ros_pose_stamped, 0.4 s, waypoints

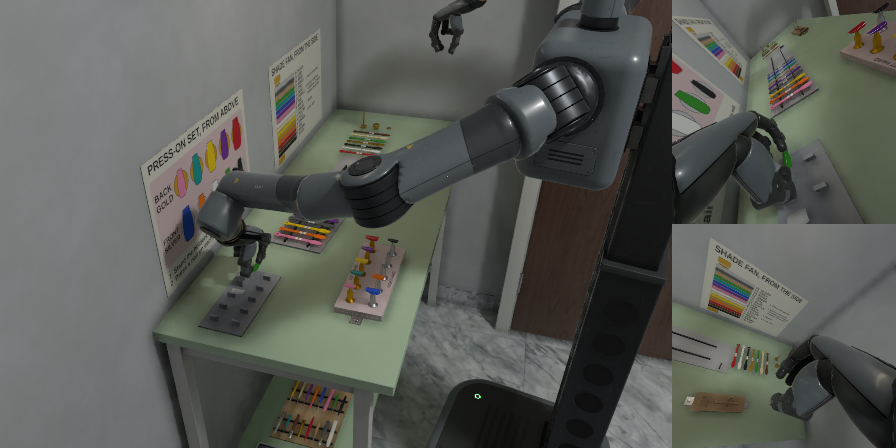R 437 -423 353, -1 0 -100, 97 -25 0, 22, tips 17 28 124, 25 66 125, 6 66 124, -13 40 66. L 615 289 28, 0 0 -100, -28 96 0, 10, tips 17 -28 107, 26 -64 108, 6 -44 71, -13 -40 64. Base. Camera -5 1107 790, 38 -75 -54, -89 -45 0
right_pose: {position: {x: 0.4368, y: -0.4233, z: 0.3527}, orientation: {x: -0.791, y: -0.611, z: 0.003, w: 0.001}}
right_gripper: {position: 0.0216}
right_thumb: {thumb_x: 0.0168, thumb_y: 0.0278, thumb_z: 0.1236}
right_index: {index_x: 0.0252, index_y: 0.0658, index_z: 0.1247}
right_middle: {middle_x: 0.0056, middle_y: 0.0659, middle_z: 0.1241}
right_ring: {ring_x: -0.0131, ring_y: 0.0403, ring_z: 0.0663}
left_pose: {position: {x: 0.6148, y: 0.2887, z: 0.0279}, orientation: {x: 0.141, y: -0.990, z: -0.002, w: 0.001}}
left_gripper: {position: 0.0099}
left_thumb: {thumb_x: 0.0171, thumb_y: -0.0276, thumb_z: 0.1072}
left_index: {index_x: 0.0255, index_y: -0.0639, index_z: 0.1083}
left_middle: {middle_x: 0.0056, middle_y: -0.0440, middle_z: 0.0712}
left_ring: {ring_x: -0.0132, ring_y: -0.0403, ring_z: 0.0637}
base: {forward: 0.0000, left: 0.0000, turn_left: 0.000}

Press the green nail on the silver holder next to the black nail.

right_pose: {position: {x: 0.4366, y: -0.4234, z: 0.3527}, orientation: {x: -0.791, y: -0.611, z: 0.003, w: 0.001}}
right_gripper: {position: 0.0219}
right_thumb: {thumb_x: 0.0170, thumb_y: 0.0269, thumb_z: 0.1236}
right_index: {index_x: 0.0253, index_y: 0.0658, index_z: 0.1247}
right_middle: {middle_x: 0.0056, middle_y: 0.0660, middle_z: 0.1240}
right_ring: {ring_x: -0.0133, ring_y: 0.0403, ring_z: 0.0664}
left_pose: {position: {x: 0.6103, y: 0.2824, z: 0.0718}, orientation: {x: 0.255, y: -0.967, z: -0.003, w: 0.001}}
left_gripper: {position: 0.0086}
left_thumb: {thumb_x: 0.0172, thumb_y: -0.0283, thumb_z: 0.1067}
left_index: {index_x: 0.0255, index_y: -0.0625, index_z: 0.1079}
left_middle: {middle_x: 0.0056, middle_y: -0.0439, middle_z: 0.0715}
left_ring: {ring_x: -0.0131, ring_y: -0.0403, ring_z: 0.0642}
base: {forward: 0.0001, left: 0.0001, turn_left: 0.000}
